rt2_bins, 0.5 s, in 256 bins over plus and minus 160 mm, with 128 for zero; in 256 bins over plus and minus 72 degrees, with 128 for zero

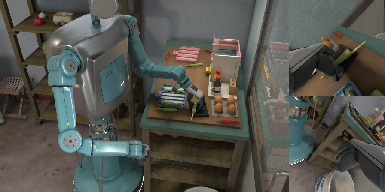R 350 -117 684, 0 0 -100, -10 100 0, 19, tips 15 30 124, 24 64 125, 6 64 126. L 468 259 813, 0 0 -100, -97 -24 0, 18, tips 15 -30 124, 24 -64 125, 7 -64 125. Base. Camera 891 -976 1836, -42 69 -59, 87 50 -3

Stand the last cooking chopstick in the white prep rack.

0 128 128 128 128 128 128 204 128 128 128 128 128 128 128 128 128 127 129 135 128 128 127 199 128 129 129 128 128 128 127 128 128 128 128 128
